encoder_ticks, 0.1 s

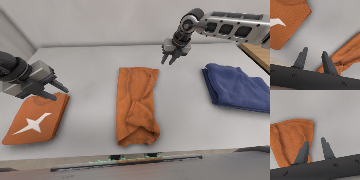R joints 91 45 -98 90 -93 71 50, 527 -205 928, 18 11 -98, -5 -99 -12, 33. L joints 77 81 -77 132 -90 79 83, 337 268 962, 11 -18 -98, 52 -82 21, 39. Torso joints 415. Base. Head -4 55. Camera 112 -5 1278, 57 -4 -82, -7 -100 0
3079,2557,935,3075,995,2853,2614,33,2925,2973,1172,3546,1027,2951,2987,39,415,0,0,2048,2003,2673

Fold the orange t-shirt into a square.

3062,2525,929,3036,986,2841,2643,33,2925,2973,1172,3546,1028,2951,2987,39,415,0,0,2048,2003,2672
